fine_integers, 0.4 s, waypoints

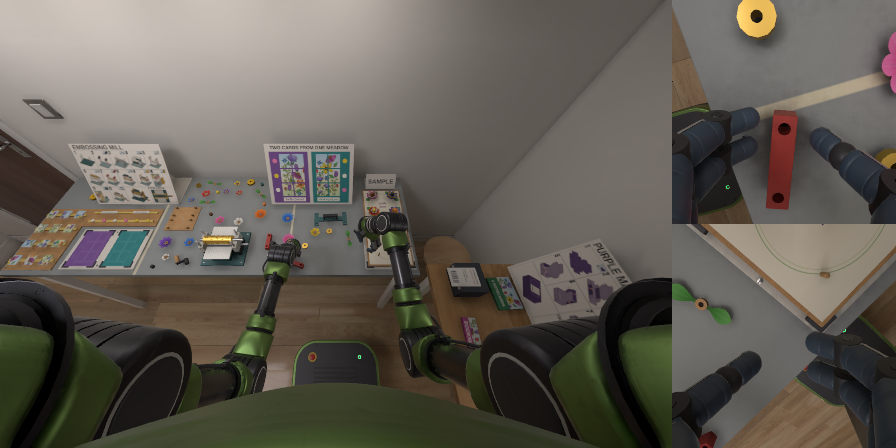R 524 -120 133, 0 0 -100, -70 -71 1, 32, tips 0 -25 145, 12 24 147, -12 24 146. L 495 199 34, 8 20 -98, 93 -37 0, 36, tips 0 27 145, 12 -26 147, -12 -26 146. Base. Head 0 57. Camera 103 0 938, 54 0 -84, 0 -100 0
52383,-12042,13278,29019,-11893,-42,3164,0,-2499,14529,1151,2376,14661,-1151,2375,14649,49543,19908,3362,-24858,-16912,-2655,3605,0,2736,14543,1152,-2561,14654,-1151,-2597,14633,0,0,0,-1,10002

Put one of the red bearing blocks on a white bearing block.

52371,-12052,13282,29013,-11889,-40,3161,0,-2549,14525,1151,2436,14656,-1152,2361,14642,49537,19906,2528,-24873,-16921,-2683,3177,0,2336,14543,1151,-2161,14654,-1152,-2197,14633,8,21,1,-4,10002
